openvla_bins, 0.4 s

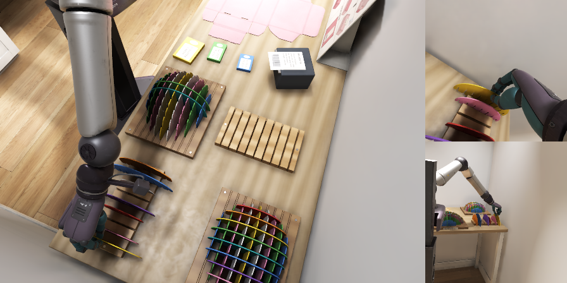R -263 220 628, -9 58 81, -36 74 -57, 0, tips 15 42 124, 23 54 125, 7 54 125, -10 40 62, -21 40 56. Base. Camera 754, 3 -44 -90

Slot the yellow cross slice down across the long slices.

131 105 88 128 128 128 0 128 128 128 128 128 128 128 128 128 128 128 125 128 128 126 128 128 128
